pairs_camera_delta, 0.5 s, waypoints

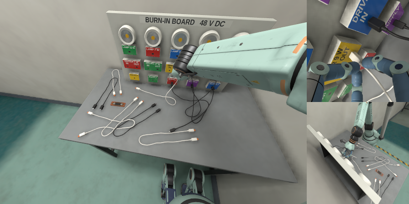R 145 -161 561, 15 -15 98, -15 97 17, 9, tips 0 -5 139, 14 8 143, -15 7 144. Base. Head 10 54. Camera 1323, 0 -59 -80

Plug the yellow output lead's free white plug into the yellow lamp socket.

position x=-3 y=+4 z=-19 rotation rx=-0.1 ry=+0.0 rz=+0.0 grip=+16 thumb thumb_x=+0 thumb_y=-15 thumb_z=+8 index index_x=+4 index_y=+2 index_z=+3 middle middle_x=-3 middle_y=+3 middle_z=+2 | base forward=+0 left=+0 turn_left=+0.0
